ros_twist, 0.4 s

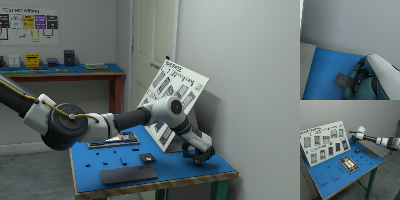R 465 -710 11, 20 6 -98, 27 -96 0, 11, tips 18 28 107, 18 64 108, 6 44 67, -10 41 59, -21 40 54. Base. Camera -438 -890 480, 89 35 -28, 38 -92 4

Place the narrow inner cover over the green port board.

twist: {linear: {x: -0.043, y: 0.169, z: 0.076}, angular: {x: -0.02, y: 0.02, z: 0.20}}
gripper: {position: 0.009}
thumb: {thumb_x: -0.001, thumb_y: -0.003, thumb_z: 0.001}
index: {index_x: 0.000, index_y: 0.002, index_z: 0.002}
middle: {middle_x: 0.000, middle_y: 0.000, middle_z: 0.002}
ring: {ring_x: -0.002, ring_y: 0.003, ring_z: 0.003}
little: {little_x: -0.001, little_y: 0.001, little_z: 0.001}
cmd_vel: {linear: {x: 0.000, y: 0.000}, angular: {z: 0.000}}
